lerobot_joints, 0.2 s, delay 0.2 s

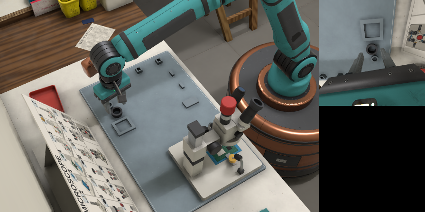R joints 4 22 84 0 74 78, 865 -53 59, -1 0 -100, 99 14 -1, 50. Camera 1164 743 1183, -30 -51 -80, -85 53 -2
{"j1.pos": 3.8, "j2.pos": 21.8, "j3.pos": 84.1, "j4.pos": 0.1, "j5.pos": 74.1, "j6.pos": 78.1, "grip.pos": 45}

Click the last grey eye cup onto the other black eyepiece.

{"j1.pos": 3.8, "j2.pos": 21.9, "j3.pos": 84.7, "j4.pos": 0.1, "j5.pos": 73.3, "j6.pos": 78.1, "grip.pos": 45}
